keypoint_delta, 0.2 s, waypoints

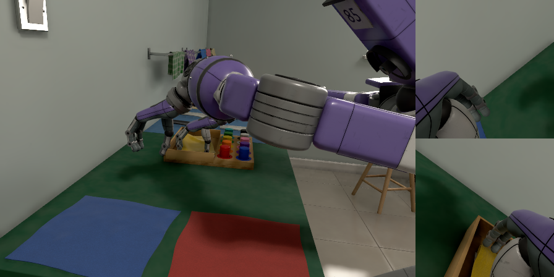R -33 351 990, -17 99 3, -98 -17 14, 75, tips 14 2 124, 21 92 125, 4 92 125, -13 92 122. L -128 256 731, -11 99 3, 96 12 -25, 45, tips 15 -16 124, 21 -76 126, 4 -77 125, -13 -77 122. Base. Camera 385, 2 29 96, 100 -6 0

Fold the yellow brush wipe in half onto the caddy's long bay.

R500502501502501499493498500t501498500i500501500m500500500r500500500 L500500500495500501504501499t500500500i501501500m500500500r500500500 B500500500
